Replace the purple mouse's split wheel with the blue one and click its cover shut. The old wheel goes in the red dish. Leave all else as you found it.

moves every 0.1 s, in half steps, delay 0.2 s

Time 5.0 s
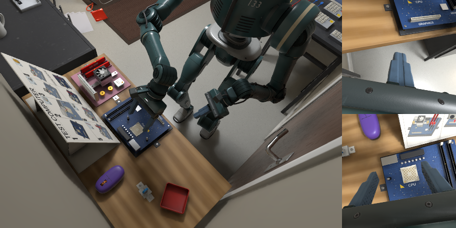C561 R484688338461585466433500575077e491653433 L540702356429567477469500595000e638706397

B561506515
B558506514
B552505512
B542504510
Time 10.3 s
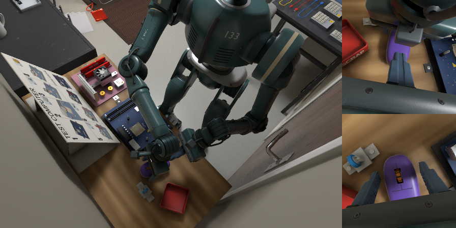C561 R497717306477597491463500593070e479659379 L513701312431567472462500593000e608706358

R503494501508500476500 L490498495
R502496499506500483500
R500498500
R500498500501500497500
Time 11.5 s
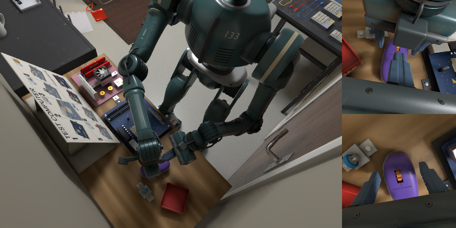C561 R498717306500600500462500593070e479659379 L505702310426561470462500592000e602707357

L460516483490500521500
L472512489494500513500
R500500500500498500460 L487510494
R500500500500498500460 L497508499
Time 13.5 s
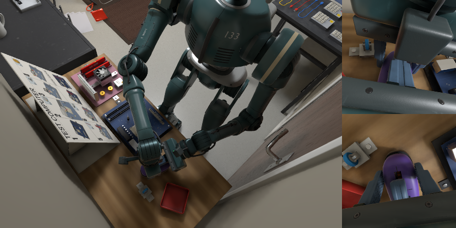C561 R498715306500600500461500592055e479658379 L496705305416542465462500592000e604708361

R499478503 L530454512505500490500e495498491
R501478502 L532466512505500490500
R500484500 L525476510504500492500
R500492500 L513488506
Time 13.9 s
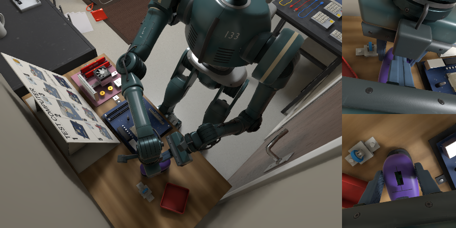C561 R498710306500600500461500592055e478656378 L501696308419549467462500592000e602707359

hold
hold
hold
hold
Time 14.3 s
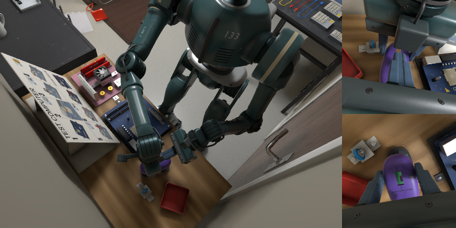C561 R498708306500600500461500592055e477655378 L504693309421551467462500592000e602707358

hold
R501502502
hold
hold
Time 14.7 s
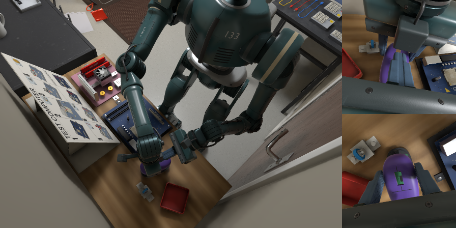C561 R498708306500600500461500592055e477655378 L504693309421551467462500592000e602707358

hold
hold
hold
hold
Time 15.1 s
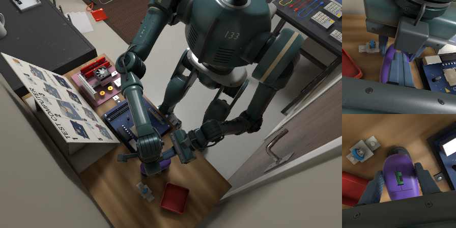C561 R498709306500600500461500592055e477655378 L504693309421551467462500592000e602707358

hold
hold
hold
hold
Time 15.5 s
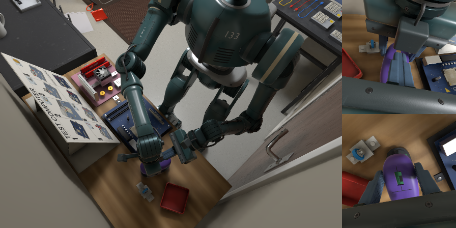C561 R498709306500600500461500592055e477655378 L504694309421551467462500592000e602707358

hold
hold
R492498520 L500500500499500498500
R481494541498500501500 L500500500501500497533
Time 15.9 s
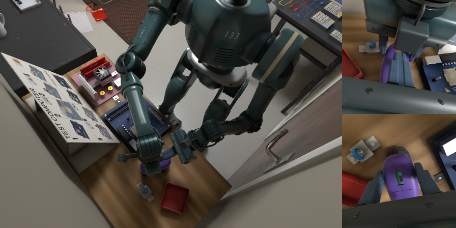C561 R498709306500600500461500592055e477655378 L504694309421551467462500592000e602707358

R469486554492502503500 L501500502502500495500
R462476559485504506500 L500500500502500495500
R457468552477506506500 L497502499502500493500
R456462537470506507500 L495510498504500488500
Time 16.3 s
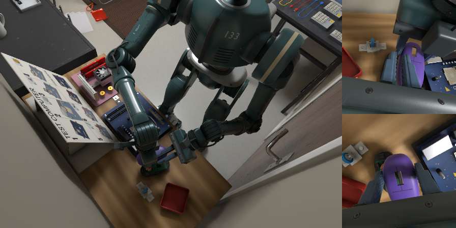C561 R493706315498600495462504593055e468658385 L504694309422554468462500592016e602707357

R455462534467506510500e443512572 L485524493510500479500
R455464534466504511500 L475536490513502472500
R455468534466502511500 L469542490514502467500
R457474533467502510500 L471540489512502468500
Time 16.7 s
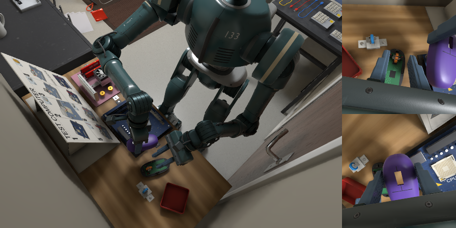C561 R483698324491596472465523591055e453661401 L501697308429564471462500592033e597706354

R465480528473502508500 L478530491511500477500
R477484519481500507500 L487520494507500485500
R488492509489500504500 L495510498504500492500
R497498503
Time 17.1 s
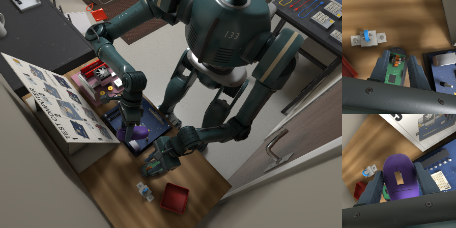C561 R475693331485586452465541584055e444663417 L495705306444580477462500593033e585701346

R500500500 L500500500500500500500
hold
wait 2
L500506500
L500516500500502500500
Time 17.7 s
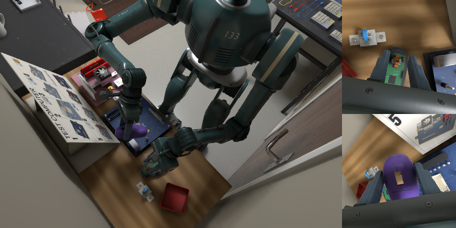C561 R474692332484585449464543583055e443663421 L495706305446581478463500593033e583701345

L502526499
L500530500
L500526500
L500514500500500500485
